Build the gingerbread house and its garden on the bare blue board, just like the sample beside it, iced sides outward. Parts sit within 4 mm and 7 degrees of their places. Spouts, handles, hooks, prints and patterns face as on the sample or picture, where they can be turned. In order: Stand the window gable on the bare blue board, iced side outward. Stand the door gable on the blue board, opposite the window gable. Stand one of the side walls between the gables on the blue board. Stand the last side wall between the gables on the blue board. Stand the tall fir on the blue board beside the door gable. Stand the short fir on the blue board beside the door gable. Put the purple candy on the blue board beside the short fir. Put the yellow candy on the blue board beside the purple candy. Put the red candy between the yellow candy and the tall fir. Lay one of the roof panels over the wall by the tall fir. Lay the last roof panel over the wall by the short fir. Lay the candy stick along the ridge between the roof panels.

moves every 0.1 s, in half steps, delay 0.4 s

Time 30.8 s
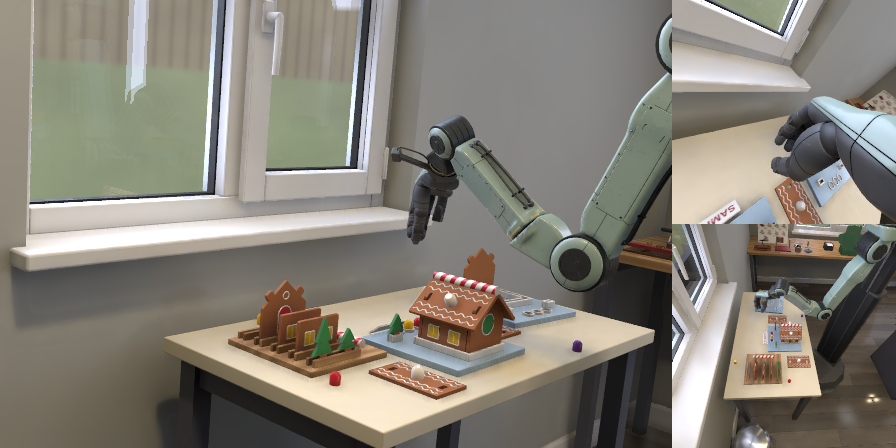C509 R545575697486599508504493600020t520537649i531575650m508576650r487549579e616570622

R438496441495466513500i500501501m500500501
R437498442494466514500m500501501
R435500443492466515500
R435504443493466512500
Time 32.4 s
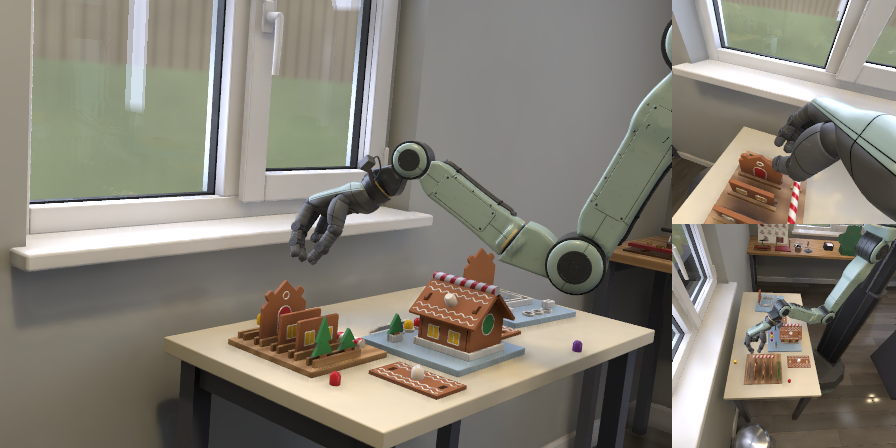C509 R489580645465588470429495570016t519539648i531573650m508573650r487549580e608568617

R499508498
hold
hold
R500500500
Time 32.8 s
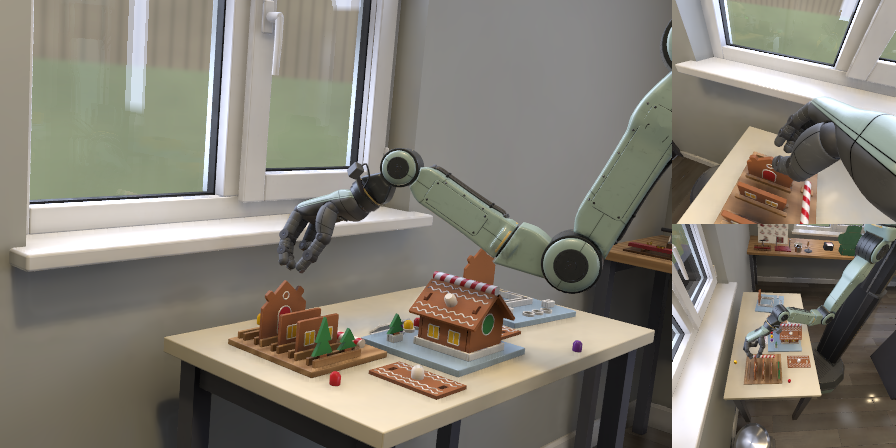C509 R486583643465588469429496570016t519539648i531573650m508573650r487549580e607568616

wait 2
R497510499501500502500
R496520497
R496526495
R496528495501500502500
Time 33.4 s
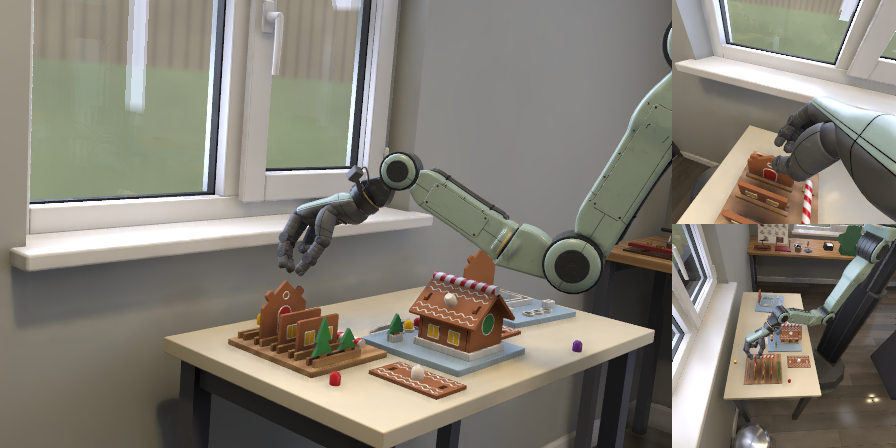C509 R486584642464588469429496570016t519539648i531573650m508573650r487549580e607568616

R496528495
R496526495
R494522496
R496516497
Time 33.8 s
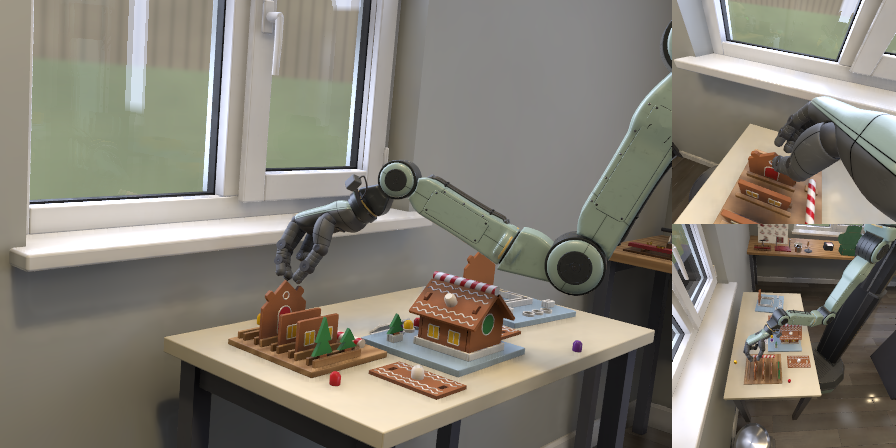C509 R485588642464588470429495570016t519539648i531573650m508573650r487549580e608568616

R497508499
hold
hold
Rt500502500i500497500m500498500
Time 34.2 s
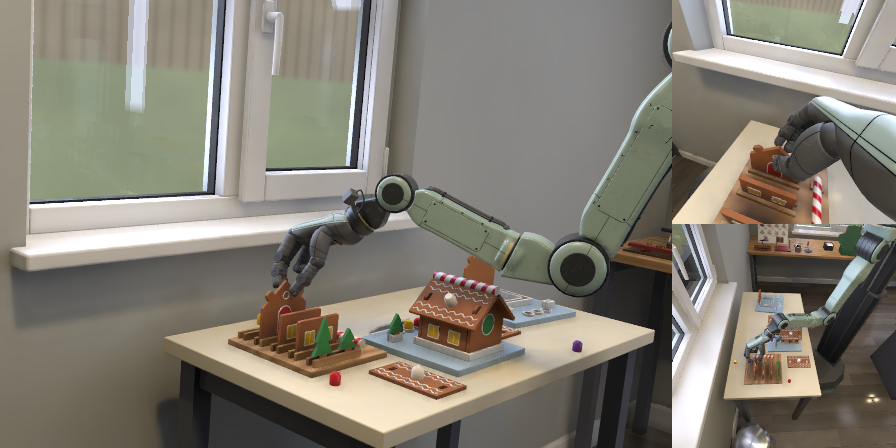C509 R484594641463588470429494570016t519539648i531573650m508573650r487549580e609569615

Rt500505500i500494500m500495500
Ri500494500m500495500
Rt500504500i500494500m500495500
Rt500504500i500494500m500495500
Rt500499500i500498499m500495500
